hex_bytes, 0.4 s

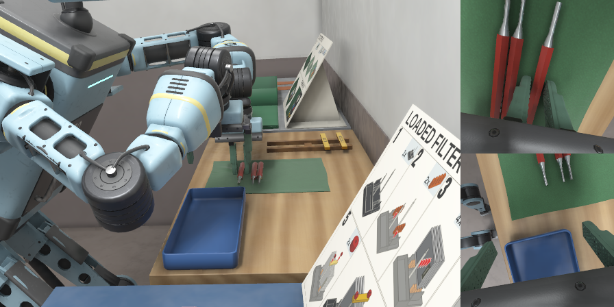R -42 314 1091, 3 94 35, 100 1 -10, 110. L 2 399 1263, 1 100 -1, -100 1 9, 18. Base. Camera 413, -2 27 96, 100 6 0

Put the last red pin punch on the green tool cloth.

8008008008008008000007DB7D270B800800800D61800800800
